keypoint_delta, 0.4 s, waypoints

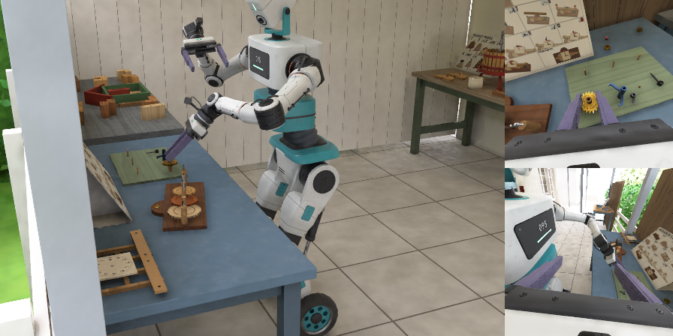R -173 449 2285, 33 41 -85, -94 5 -34, 128. L -307 713 1977, -69 71 -14, -20 0 98, 34. Base. Camera 784, 0 36 93, 100 1 0

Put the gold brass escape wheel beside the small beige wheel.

R500500500 L499502499502501502502501502
